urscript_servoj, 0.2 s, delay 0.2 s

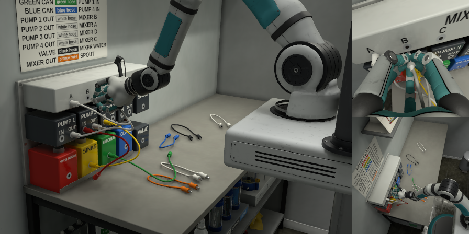R joints 11 37 117 -8 -41 160, 734 -104 298, 91 -8 -41, -41 -37 -83, 12, tips 0 -12 146, 12 -3 147, 9 12 146, -10 12 146, -12 -4 145. Torso joints 878. Base. Camera -108 931 641, 45 -84 -29, -88 -48 3
servoj([0.1885, 0.6522, 2.0504, -0.1403, -0.7109, 2.7878])
rq_move(235)
set_thumb([0.000, -0.012, 0.146])
set_index([0.012, -0.003, 0.147])
set_middle([0.009, 0.012, 0.146])
set_ring([-0.010, 0.012, 0.146])
set_little([-0.012, -0.004, 0.145])
set_torso([0.878])
set_base([0.000, 0.000, 0.0000])

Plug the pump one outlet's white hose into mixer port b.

servoj([0.1828, 0.6716, 2.0442, -0.1152, -0.7612, 2.7733])
rq_move(255)
set_thumb([0.000, 0.004, 0.135])
set_index([-0.018, 0.004, 0.124])
set_middle([-0.009, -0.012, 0.125])
set_ring([0.010, -0.006, 0.129])
set_little([0.012, 0.006, 0.126])
set_base([0.000, 0.000, 0.0001])
